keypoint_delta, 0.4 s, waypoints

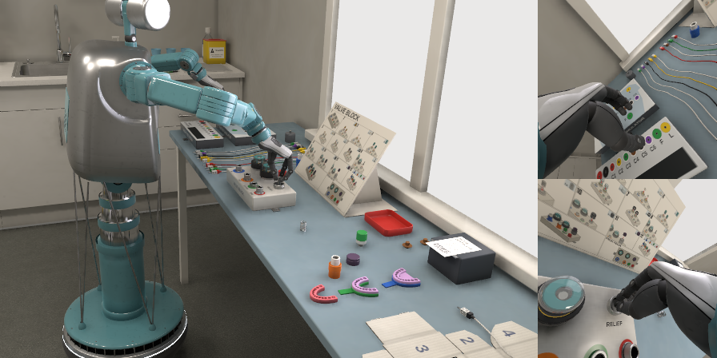R 56 628 1656, 0 100 0, 98 0 -20, 2, tips 15 36 124, 24 51 126, 6 56 125. L -209 550 2252, 0 100 0, -93 0 -37, 54, tips 15 -12 124, 24 -81 125, 6 -81 125. Base. Camera 716, 1 36 93, 100 -3 0

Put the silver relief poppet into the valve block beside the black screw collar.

R500498500496500501504500499t500499500i500501500m500502500 L500500501497500497504500502t500500500i500501500m500500500 B500500500
